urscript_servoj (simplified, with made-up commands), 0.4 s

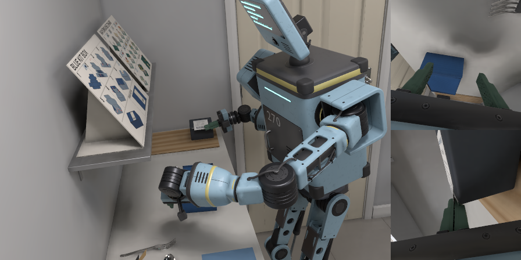R joints -30 -4 61 121 98 -45 21, 190 -545 956, 96 -18 -19, -19 2 -98, 0. L joints 84 23 -83 68 -70 77 -76, 505 58 992, -24 -50 -83, 90 -43 0, 80. Torso joints 516. Base. Camera 736 1066 1759, -26 -86 -43, -94 34 -11
right: servoj([-0.5246, -0.0673, 1.0701, 2.1177, 1.7070, -0.7893, 0.3646])
right: rq_move(255)
left: servoj([1.4672, 0.4069, -1.4416, 1.1901, -1.2142, 1.3446, -1.3182])
left: rq_move(70)
set_torso([0.516])
set_base([0.000, 0.000, 0.0000])

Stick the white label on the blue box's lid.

right: servoj([-0.5121, -0.0590, 1.1100, 2.1030, 1.8473, -0.8186, 0.4846])
right: rq_move(254)
left: servoj([1.4677, 0.4075, -1.4415, 1.1917, -1.2144, 1.3444, -1.3174])
set_base([0.000, 0.000, 0.0001])
